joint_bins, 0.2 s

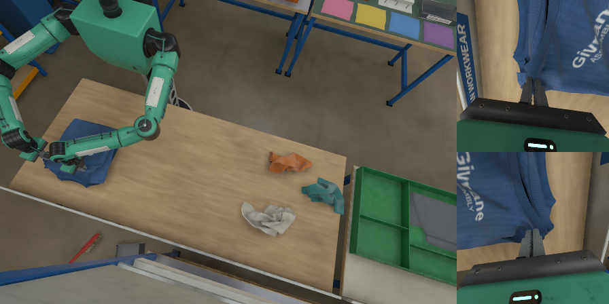R joints 80 33 -88 79 80 -83 -44, 692 -199 947, 4 0 -100, 100 2 4, 3. L joints 77 10 -83 68 74 -88 -32, 690 1 950, 4 0 -100, -100 -2 -4, 5. Torso joints 695. Base. Camera 844 722 2123, -38 -4 -93, -30 95 8

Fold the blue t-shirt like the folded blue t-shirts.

130 130 129 132 129 126 130 13 129 129 129 131 129 126 130 0 128 128 128 128
